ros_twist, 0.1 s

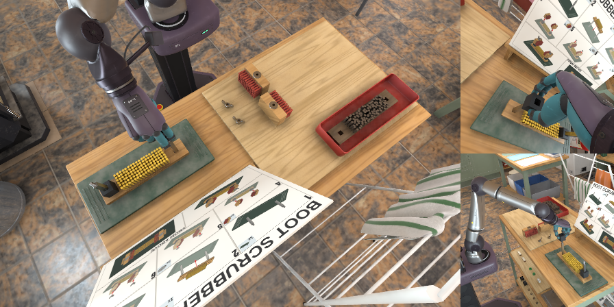R 513 -246 168, -1 2 -100, 100 -2 -1, 27, tips 14 24 124, 24 65 126, 6 66 125, -10 43 56, -22 41 51. Base. Camera 783 -242 660, -26 19 -95, 57 82 1

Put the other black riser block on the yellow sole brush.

twist: {linear: {x: 0.001, y: 0.001, z: -0.021}, angular: {x: 0.00, y: 0.00, z: 0.00}}
gripper: {position: 0.012}
thumb: {thumb_x: 0.000, thumb_y: 0.000, thumb_z: 0.000}
index: {index_x: 0.000, index_y: 0.000, index_z: 0.000}
middle: {middle_x: 0.000, middle_y: 0.000, middle_z: 0.000}
ring: {ring_x: 0.000, ring_y: 0.000, ring_z: 0.000}
little: {little_x: 0.000, little_y: 0.000, little_z: 0.000}
cmd_vel: {linear: {x: 0.000, y: 0.000}, angular: {z: 0.00}}
